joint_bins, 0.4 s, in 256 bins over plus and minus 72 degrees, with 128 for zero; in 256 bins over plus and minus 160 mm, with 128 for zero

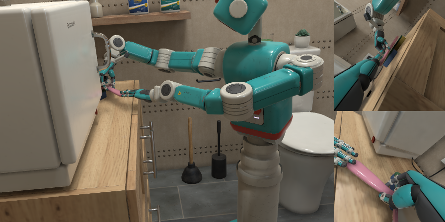R joints -41 77 81 77 102 -85 -10, 286 -436 844, 3 33 -95, 99 -11 -1, 6, tips 10 20 82, 10 43 82, 4 29 42, -6 27 38, -14 27 34. L joints 88 -22 -89 70 51 -22 26, 284 -307 799, 8 -56 -82, -11 81 -57, 17, tips 37 -69 49, 17 -93 66, 3 -98 71, -12 -96 64, -26 -79 59. Torso joints 164. Camera 944 417 1154, -69 -62 -36, -65 76 -6

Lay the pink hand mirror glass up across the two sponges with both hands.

128 128 128 129 128 129 128 0 128 128 128 128 128 128 128 128 128 128 128 128 128 128 128 127 128 128 128 127 128 128 68 128 128 128 128 128 128 128 127 126 128 128 128 128 128 128 128
